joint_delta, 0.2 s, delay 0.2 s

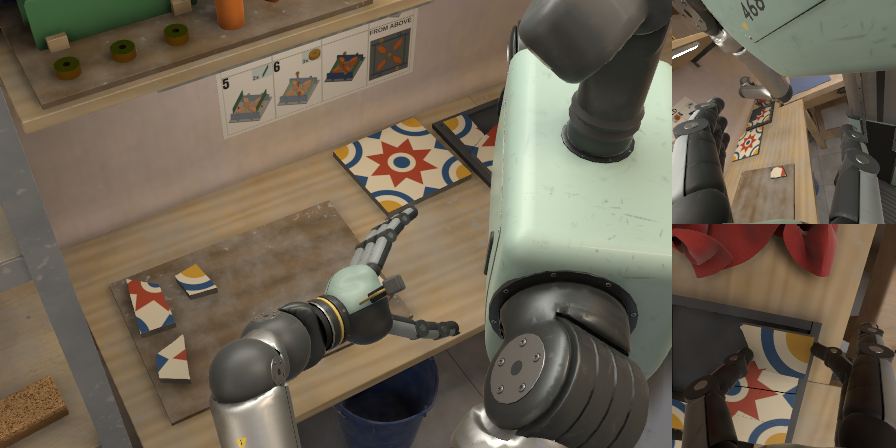R joints -13 11 82 94 62 -95 74, -48 -699 54, -15 -21 -97, -80 59 -1, 64, tips 0 -45 145, 23 87 141, 0 37 147, -23 78 145. L joints 35 38 -40 135 -71 32 107, 203 -27 371, -63 -74 -25, -53 64 -56, 126, tips 0 76 145, 23 -74 147, 0 -74 147, -23 -74 147. Torso joints 917. Camera 207 641 1190, 10 -66 -74, -99 -16 0

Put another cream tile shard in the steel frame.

R512507520481492497490485t500509499i500500500m500485498r500500500
